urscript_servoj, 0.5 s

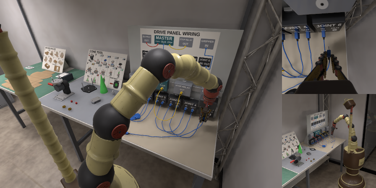R joints 14 23 18 81 7 48 -31, 706 -141 101, 18 4 -98, 23 -97 0, 13. Torso joints 108. Base. Camera -60 -323 736, 62 58 -54, 67 -74 -3
servoj([0.2413, 0.4099, 0.3125, 1.4142, 0.1180, 0.8380, -0.5493])
rq_move(231)
set_torso([0.108])
set_base([0.000, 0.000, 0.0000])

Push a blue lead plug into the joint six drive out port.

servoj([0.2488, 0.5695, 0.2718, 1.2429, 0.1189, 0.8846, -0.5659])
rq_move(255)
